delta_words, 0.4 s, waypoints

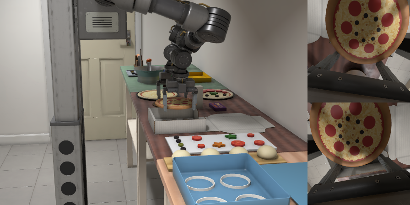R 107 448 1652, -1 100 7, 99 0 14, 110. L 83 449 1811, 1 100 -5, -99 0 -15, 110. Base. Camera 539, 0 25 97, 100 0 0

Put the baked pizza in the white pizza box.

R right 7 down 4 near 37 tipaway 0 L right 9 down 4 near 46 tipnear 1 B500500500
